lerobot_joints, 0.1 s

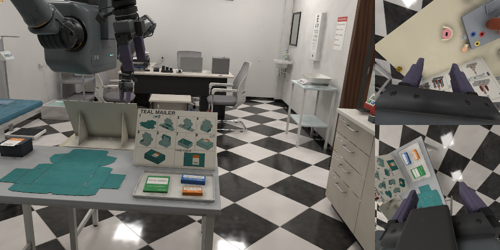R joints 5 126 14 124 -66 42 140, 374 -359 581, 12 19 -97, 2 -98 -19, 94. L joints -27 103 -104 86 39 20 -22, -137 691 210, -6 -9 -99, 87 -49 -1, 59. Torso joints 622. Base. Camera 755 -1279 681, -22 93 -28, 97 24 4
{"right_j1.pos": 4.6, "right_j2.pos": 125.6, "right_j3.pos": 13.7, "right_j4.pos": 123.6, "right_j5.pos": -65.9, "right_j6.pos": 42.1, "right_j7.pos": 139.8, "right_grip.pos": 100, "left_j1.pos": -26.7, "left_j2.pos": 102.8, "left_j3.pos": -104.4, "left_j4.pos": 86.5, "left_j5.pos": 39.4, "left_j6.pos": 19.8, "left_j7.pos": -21.8, "left_grip.pos": 62, "t1.pos": 622.0, "forward.pos": 0.0, "left.pos": 0.0, "turn_left.pos": 0.0}

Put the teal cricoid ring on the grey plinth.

{"right_j1.pos": 4.7, "right_j2.pos": 125.6, "right_j3.pos": 13.7, "right_j4.pos": 123.7, "right_j5.pos": -65.9, "right_j6.pos": 42.1, "right_j7.pos": 139.8, "right_grip.pos": 100, "left_j1.pos": -23.9, "left_j2.pos": 100.2, "left_j3.pos": -100.4, "left_j4.pos": 83.5, "left_j5.pos": 35.6, "left_j6.pos": 13.4, "left_j7.pos": -20.6, "left_grip.pos": 65, "t1.pos": 622.0, "forward.pos": 0.2, "left.pos": 0.1, "turn_left.pos": 0.0}
